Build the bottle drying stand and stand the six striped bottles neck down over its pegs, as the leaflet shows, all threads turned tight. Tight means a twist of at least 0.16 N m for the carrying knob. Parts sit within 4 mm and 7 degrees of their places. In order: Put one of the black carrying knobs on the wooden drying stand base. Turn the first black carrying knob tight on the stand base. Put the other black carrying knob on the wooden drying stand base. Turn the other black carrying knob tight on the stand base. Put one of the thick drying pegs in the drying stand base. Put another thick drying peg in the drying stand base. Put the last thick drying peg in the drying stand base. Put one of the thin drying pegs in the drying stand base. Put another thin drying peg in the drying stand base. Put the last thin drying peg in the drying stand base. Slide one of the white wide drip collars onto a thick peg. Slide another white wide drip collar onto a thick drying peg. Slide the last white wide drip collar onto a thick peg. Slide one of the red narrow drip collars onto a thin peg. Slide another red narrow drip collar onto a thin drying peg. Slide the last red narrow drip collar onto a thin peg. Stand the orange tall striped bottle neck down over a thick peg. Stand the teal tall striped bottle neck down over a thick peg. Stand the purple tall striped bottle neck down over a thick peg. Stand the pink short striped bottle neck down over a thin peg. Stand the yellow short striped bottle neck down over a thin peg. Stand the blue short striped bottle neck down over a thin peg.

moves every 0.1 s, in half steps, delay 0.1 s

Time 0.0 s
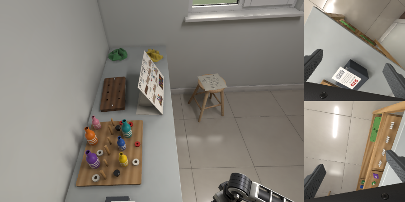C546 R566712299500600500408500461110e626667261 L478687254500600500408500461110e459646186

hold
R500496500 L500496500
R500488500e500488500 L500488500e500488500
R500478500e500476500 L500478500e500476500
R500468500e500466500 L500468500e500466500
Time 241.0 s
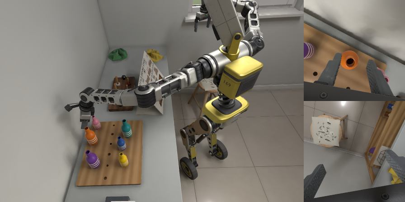C546 R588663587500600500414500449110e653619558 L396700395461591489473500596046e487639387

hold
hold
L504520499
L508542497500498500500
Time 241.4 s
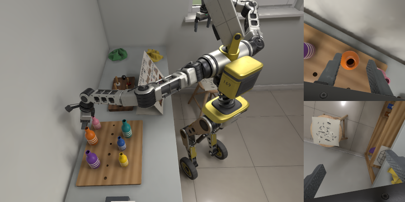C546 R588663587500600500414500449110e653619558 L396702395461591489473500596046e488639386

L506556497
L502558500
L500548500
L500534500
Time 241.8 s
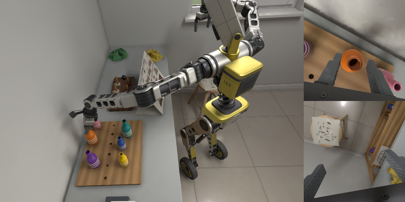C546 R588663587500600500414500449110e653619558 L397713395461591489472500596046e486641388

L500518500
hold
hold
L500500500500500500460
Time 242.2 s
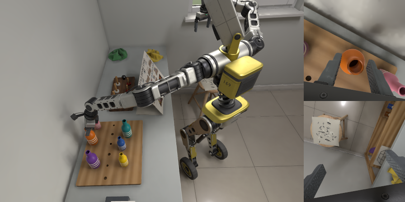C546 R588663587500600500414500449110e653619558 L397716395461591489472500596046e485641389

L500500500500500500460
L500500500500500500468
hold
R500500500500508500500 L500496500
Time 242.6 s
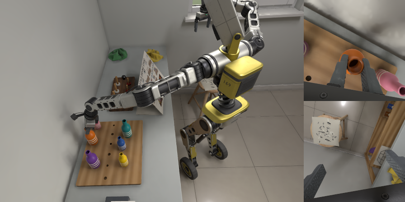C546 R588663587500600500414500449110e653619558 L397716395461591489472500596024e485641389

R500500500500542500500 L500476500
R500500500500580500500 L500452500
R502500500500598500500 L500430500
R502500500500602500500e499486494 L500416500
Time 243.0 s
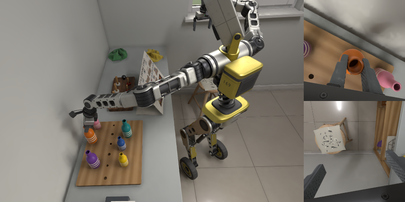C546 R588663587500600500400500496110e653618558 L397707395461591489472500596024e487639387

R500500500500602500500 L503410504
R500500500500602500500 L503410508502502500500
R500500500500602500500 L506410513504504499500e503498493
R500500502500602500500 L512412522506504499500
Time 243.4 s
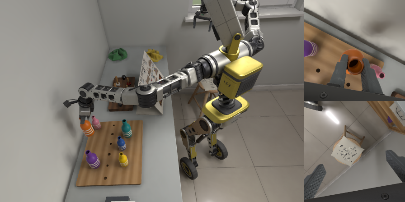C546 R588663587500600500426500567110e652615556 L398687396462592490473499596024e489638385

R500500500500602500500 L518416538512506496500
R500500500500602500500e499484492 L527424554515510493500
R500500500500602500500 L537446575521514492500
R500500500500602500500 L544466592525516492500
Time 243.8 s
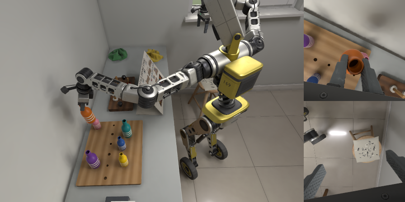C546 R588663587500600499493501600110e652612555 L404671408465594503480489597024e490637384

R500500500502602500500 L549480599529518489500
R500500500502602500500e499482492 L553486603528520487500
R500500500500602500500 L554488605528520487500
R500500500500602500500 L554488605531518489500e498512500
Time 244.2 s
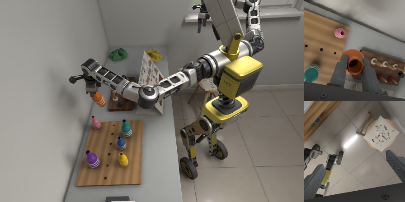C546 R588663587500600500565500576110e651609554 L415667429475593527492470595024e490637384

R502500500500602500500 L554490605531518489500
R500498500500602500500 L556488604530520487500
R500500500500602500500e500496498 L556486604530520487500
R498500500500594502462 L554486605528518487500
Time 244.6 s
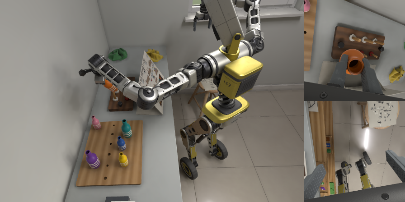C546 R588663587500600500600500510110e651608553 L426665452488586550501450587024e489639385

R485498496497560507500 L556486604528518487500
R466494491496526515500 L555484602531520489500
R445494485494510523500 L555484600531520489500
R430492481493508532500 L555484598530518487500
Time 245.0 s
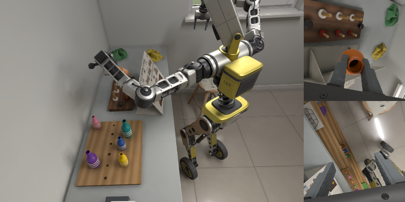C546 R582662586492600498598507481072e651607553 L437662471502575566507434575024e487640387

R424490480491510534500 L555482598528518487500
R424488480491510534500 L555482598529518489500
R422486480494510536500 L555482598531518489500
R422488480494510536500 L554482596531518489500
